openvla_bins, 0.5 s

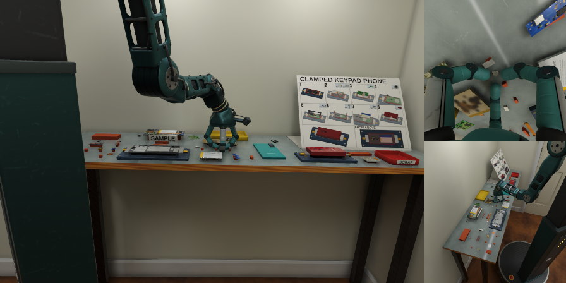R 33 33 971, -3 96 28, -85 12 -51, 21, tips 0 -18 136, 16 10 136, -16 9 136. Base. Camera 296, 3 -96 -28

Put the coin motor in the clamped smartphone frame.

128 128 128 128 128 128 18 128 132 127 124 126 126 132 125 126 128 128 128
